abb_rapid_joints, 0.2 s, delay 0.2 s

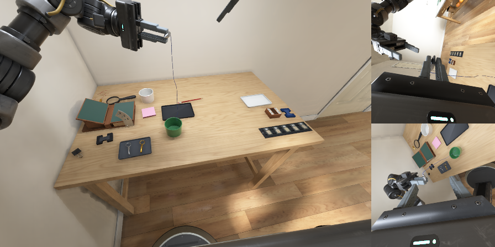R joints 145 22 -122 72 -46 61 9, 587 -122 531, 18 56 -81, -28 -75 -59, 80. L joints 99 18 -65 57 -64 61 145, 587 0 462, -33 -93 -17, 4 16 -99, 13. Torso joints 705. Base. Camera 129 -9 581, 68 -8 -73, -12 -99 0
T_ROB_R: MoveAbsJ [144.9,21.5,-122.1,71.6,-45.7,60.8,9.1], vmax, fine, tool0;
T_ROB_R: g_MoveTo 79.6;
T_ROB_L: MoveAbsJ [98.7,17.5,-65.1,56.7,-63.8,61.1,145.5], vmax, fine, tool0;
T_ROB_L: g_MoveTo 12.6;
Set_torso [705.3];
Set_base [0.0,0.0,0.0];

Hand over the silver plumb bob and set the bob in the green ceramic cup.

T_ROB_L: MoveAbsJ [99.3,19.0,-65.0,57.4,-64.9,62.1,145.3], vmax, fine, tool0;
T_ROB_L: g_MoveTo 0.1;
Set_base [-0.1,0.0,0.0];
